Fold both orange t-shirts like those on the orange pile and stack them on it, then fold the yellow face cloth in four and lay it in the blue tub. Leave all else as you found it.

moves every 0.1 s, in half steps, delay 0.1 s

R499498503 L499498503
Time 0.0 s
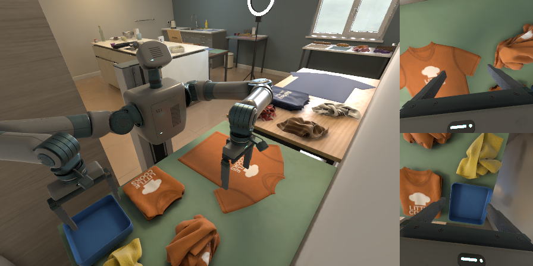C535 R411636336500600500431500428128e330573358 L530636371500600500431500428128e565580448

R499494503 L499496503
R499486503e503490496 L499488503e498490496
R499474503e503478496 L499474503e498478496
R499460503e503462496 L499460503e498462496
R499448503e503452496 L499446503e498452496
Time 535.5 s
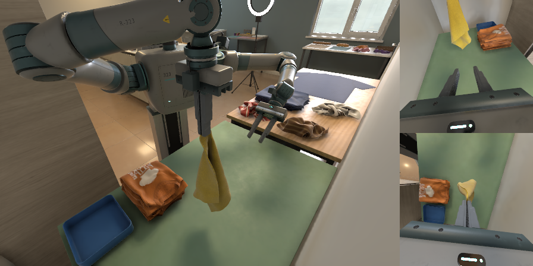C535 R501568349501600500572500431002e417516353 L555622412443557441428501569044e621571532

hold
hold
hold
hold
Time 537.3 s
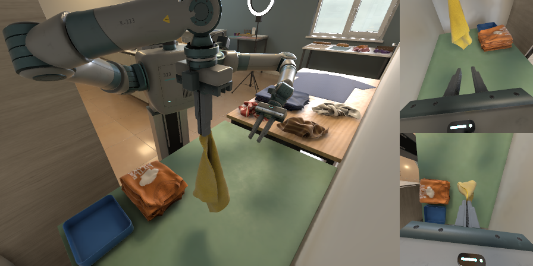C535 R501568349500600500570500428002e417516353 L555622411444556440427501569030e621572531

R497498504500524500500 L479496475494494501500
R497498504500524500500 L480496477494494501500
R497498504500526500500 L479496475494496501500
R497498504500526500500 L480496477494496501500
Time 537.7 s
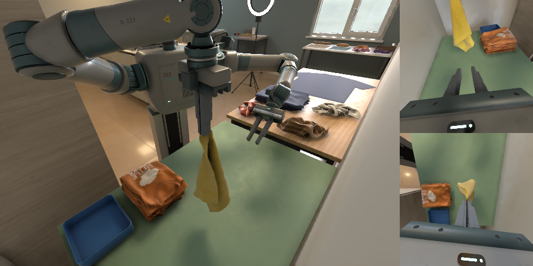C535 R501568349500600500560500420002e417515353 L552622407445554436425502566030e621573528

R497498504500526500500 L481494474492494502500
R496498502500526500500 L482494476492494502500
R497498504500526500500 L479494475492494502500
R497498504500526500500e503490505 L479496475495494503500
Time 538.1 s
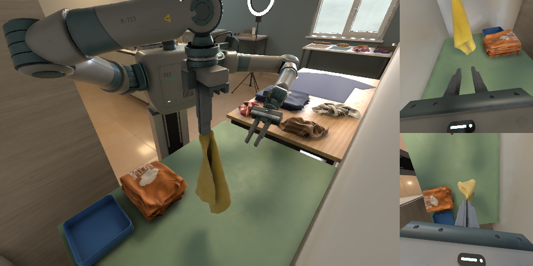C535 R501568350500600500548500412002e417514353 L549621403446551433423504564030e622574524

R497498504500524500500 L478496476495494503500
R497498504500524500500 L479494475494496501500
R497498504500524500500 L479494475494496501500
R496498502500526500500 L479494475494496501500e501512470
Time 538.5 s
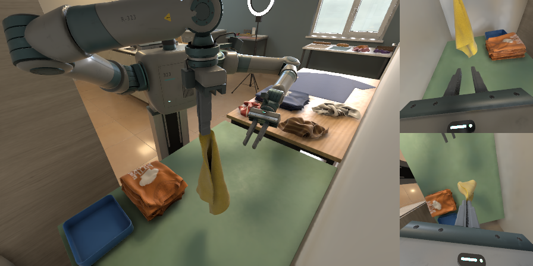C535 R502568350500600500536500407002e417513354 L546621399448548430421505562030e622576520

R496498502500526500500 L479496475494494501500
R497498504500526500500 L480496477492494502500
R497498504500526500500 L480496477492494502500
R498498505500526500500 L480494477492494502500
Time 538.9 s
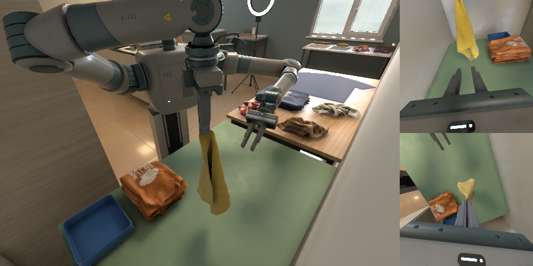C535 R501568350500600500522500403002e417512355 L544620394449545427420506559030e622578516

R497498504500524500500 L479496475494494501500
R497498504500524500500 L481494474494494501500
R497498504500524500500 L479494475494494501500
R497498504500526500500e503488505 L480496477494494501500
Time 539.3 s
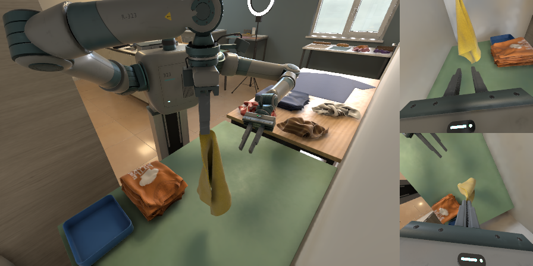C535 R502568351500600500509500400002e417511355 L541620390451542424418508557030e621584512

R497498504498526501500 L480496477493494504500
R497498504497526499500 L480496477493494504500
R497498504499524498500 L481494474492494502500
R497498504500524500500 L479494475494496501500
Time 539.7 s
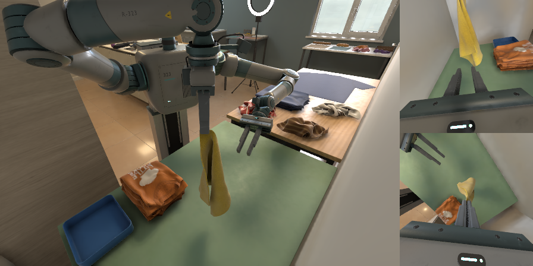C535 R502568351499600500495500400002e417509356 L538619386453539421416508554030e619590509

R496498502500526500500 L481494474494496501500
R499498503500526500500 L481496474494494501500
R499498503500526500500 L482496476492494502500
R498498505500524500500 L480496477492494502500
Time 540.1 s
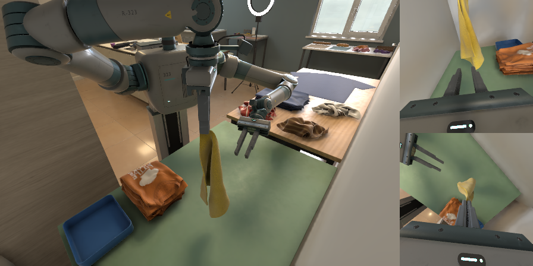C535 R502568351500600500481500402002e417508357 L535619382454536418415509552030e617596505

R497498504500526500500 L482494476492494502500
R497498504500526500500 L480494477494494501500
R497498504500526500500 L482496476494494501500
R497498504500524500500 L479496475494494501500
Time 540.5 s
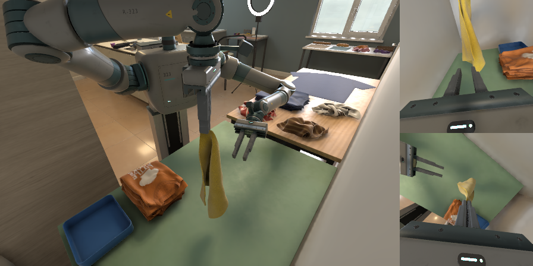C535 R502568352499600500468500405002e417507357 L533618378457532416413510549030e615603501

R497498504499524498500e504490507 L482496476495494503500
R497498504499524498500 L479494475493494504500
R497498504500524500500 L482494476492494502500
R497498504500522500500 L482496480
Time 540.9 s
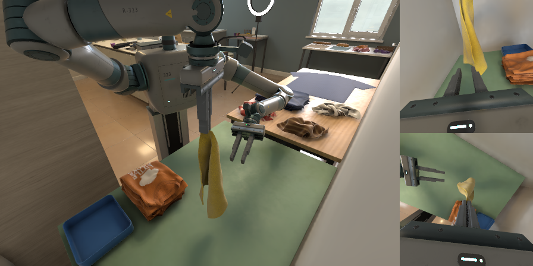C535 R502568352500600500455500411002e417506358 L530618374459529414412511546030e611609497

R499498503500518500500 L487496484496496500500
R499498503500512500500 L490498490
hold
hold
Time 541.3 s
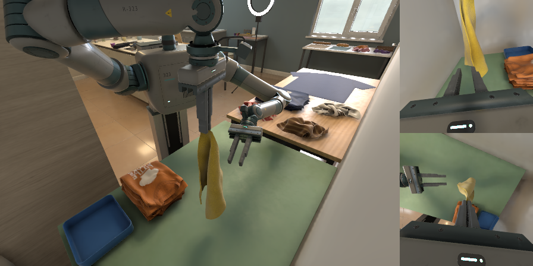C535 R502568352499600500446500416002e417505359 L528618371461526412411511543030e609614494

hold
hold
hold
hold
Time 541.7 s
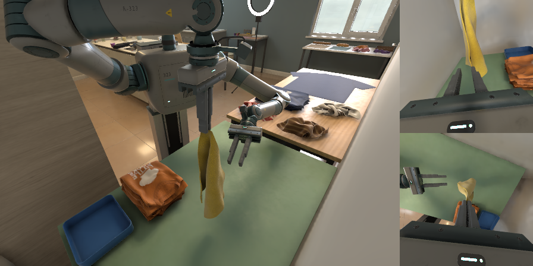C535 R502568352499600500445500416002e417505359 L528618371461526412410511543030e608615494

hold
hold
hold
hold
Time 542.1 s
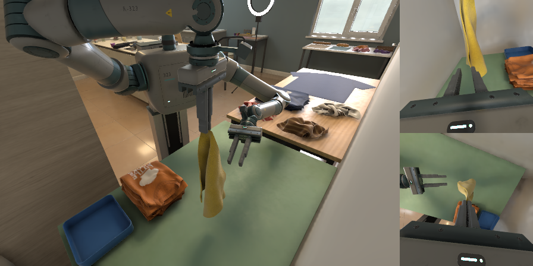C535 R502568352499600500445500416002e417505359 L528618371461526412410511543030e608615494

hold
hold
hold
hold
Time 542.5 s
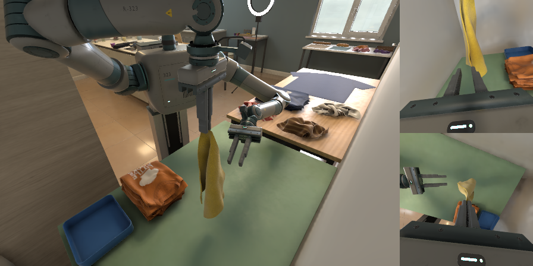C535 R502568352499600500445500416002e417505359 L528618371461526412410511543030e608615494

hold
hold
hold
hold
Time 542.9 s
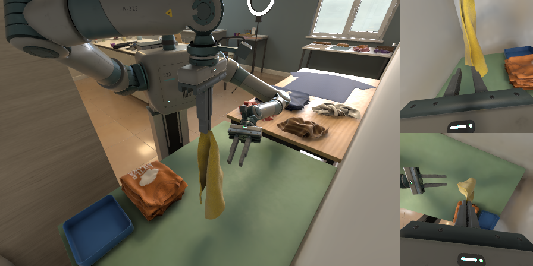C535 R502568352499600500445500416002e417505359 L528618371461526412410511543030e608615494

hold
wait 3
L491498500500500500496
L486500499
L476502497
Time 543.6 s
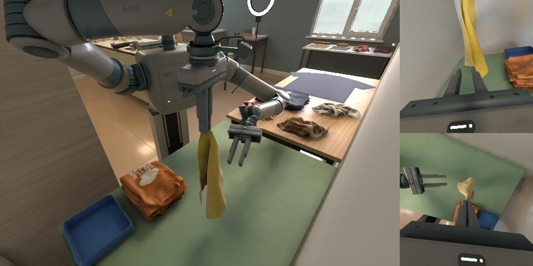C535 R502568352499600500445500416002e417505359 L528618371461526412410511543026e608615494

L471504493
L469504490
L469506485
L471506484500500500497
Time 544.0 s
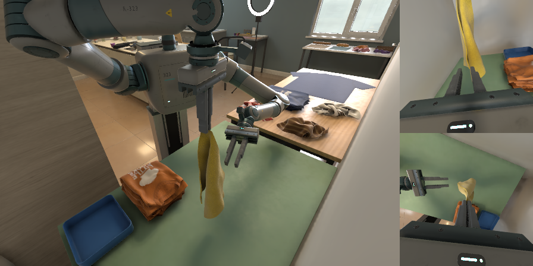C535 R502568352499600500445500416002e417505359 L524618369461526412410511543026e606618491

L473508480e484512470
L477506479e485510469
L480506477e485508469
L483506477e487508473
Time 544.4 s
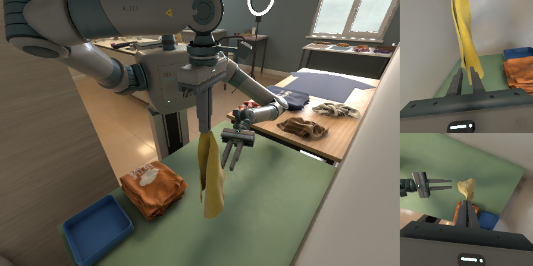C535 R502568352499600500445500416002e417504359 L520620366461526412410511543023e603620486

L487504480
hold
hold
hold
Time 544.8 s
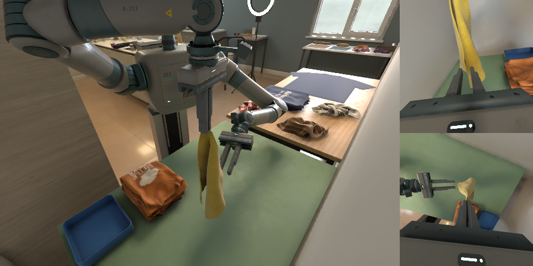C535 R502568352499600500445500416002e417504359 L517621363461526412410511543023e601621482

hold
hold
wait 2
L499500503
hold
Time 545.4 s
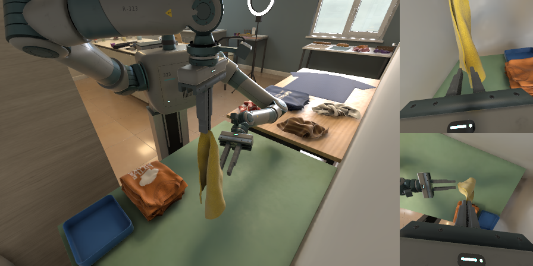C535 R502568352499600500445500416002e417504359 L517621362461526412410511543023e601622482

hold
hold
hold
hold
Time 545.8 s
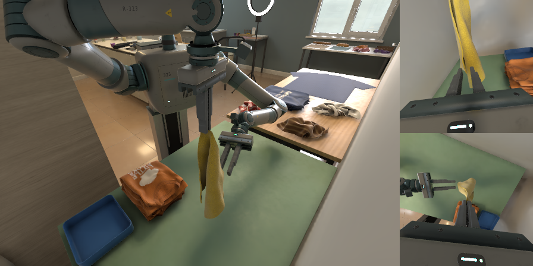C535 R502568352499600500445500416002e417504359 L517621363461526412410511543023e601622482

hold
hold
hold
hold
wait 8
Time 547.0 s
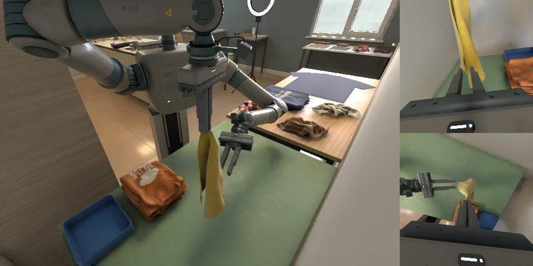C535 R502568352499600500445500416002e417504359 L517621363461526412410511543023e601622482

hold
hold
hold
hold
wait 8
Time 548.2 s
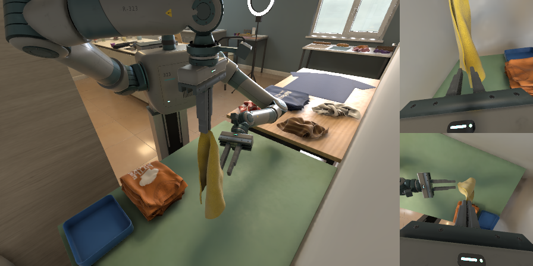C535 R502568352499600500445500416002e417504359 L517621363461526412410511543023e601622482

hold
hold
hold
hold
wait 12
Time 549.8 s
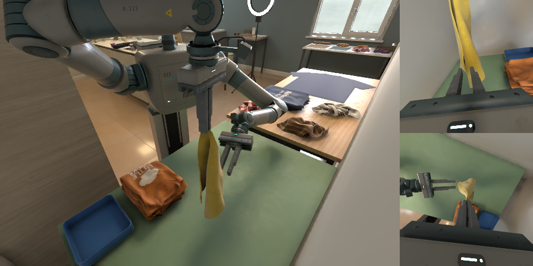C535 R502568352499600500445500416002e417504359 L517621363461526412410511543023e601622482

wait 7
L498498501500500500507
L499498498
L499498494
L499500489
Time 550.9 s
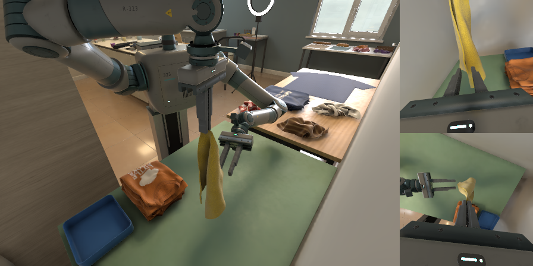C535 R502568352499600500445500416002e417504359 L517621362461526412410511543030e601622482

L497502486
L496502484
L494502485
L493502483
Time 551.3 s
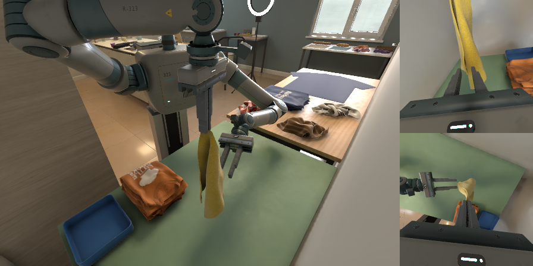C535 R502568352499600500445500416002e417504359 L517622360461526412410511543030e600622480

L491502484
L492502486
L494502489
hold
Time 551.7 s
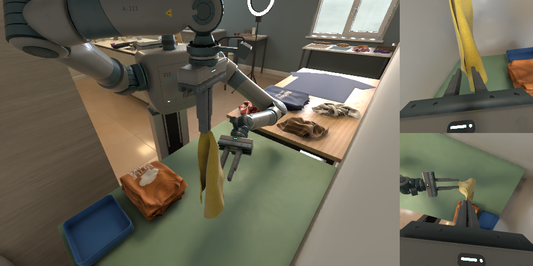C535 R502568352499600500445500416002e417504359 L516622357461526412410511543030e599622478

hold
hold
hold
hold
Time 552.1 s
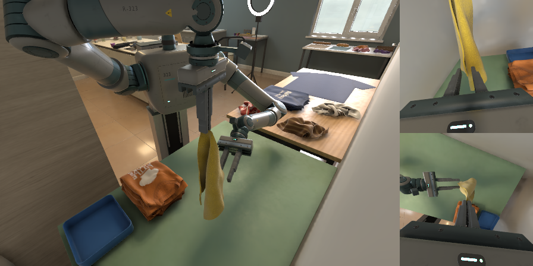C535 R502568352499600500445500416002e417504359 L516622357461526412410511543030e599622477

hold
hold
hold
hold
